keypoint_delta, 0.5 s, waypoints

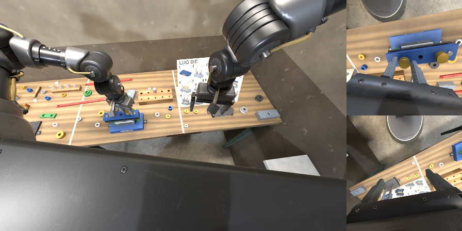R 133 399 245, 0 100 0, -99 0 12, 110. L -245 550 326, 1 100 3, -97 0 25, 37. Base. Camera 696, 0 88 48, 100 0 0

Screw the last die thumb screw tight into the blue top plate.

R500500500 L500499500536500490464501511 B500500500
